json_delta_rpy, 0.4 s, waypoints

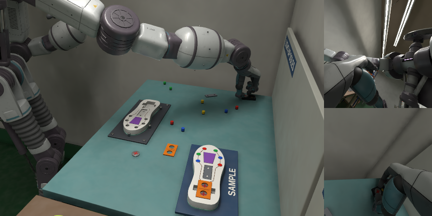R 943 -204 11, 5 -2 -100, 92 40 4, 11, tips 24 35 133, 26 79 135, 9 55 80. L 163 39 345, -87 -49 1, -40 72 -57, 119, tips 21 13 152, 30 -130 154, 6 -130 154. Base. Camera 395 -1182 525, 16 86 -48, 99 -17 1

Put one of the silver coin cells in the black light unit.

{"right": {"position": {"x": 0.2, "y": 0.3, "z": 5.3}, "grip": 0.03, "thumb": {"thumb_x": 0.0, "thumb_y": 5.1, "thumb_z": 0.0}, "index": {"index_x": 0.0, "index_y": -4.8, "index_z": 0.0}, "middle": {"middle_x": 0.0, "middle_y": 0.0, "middle_z": 13.0}}, "base": {"forward": -0.1, "left": 0.0, "turn_left": 0.0}}
